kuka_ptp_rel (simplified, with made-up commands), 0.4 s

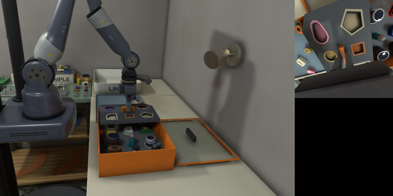R joints -3 31 110 -1 39 4, 410 18 133, 0 -1 -100, 0 -100 1, 12. Torso joints 503. Base. Camera 269 -869 533, 23 90 -36, 97 -22 7

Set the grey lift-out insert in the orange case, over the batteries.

PTP_REL {A1 0.37, A2 1.10, A3 0.32, A4 0.77, A5 -1.41, A6 -0.98}
GRIP(0.0)
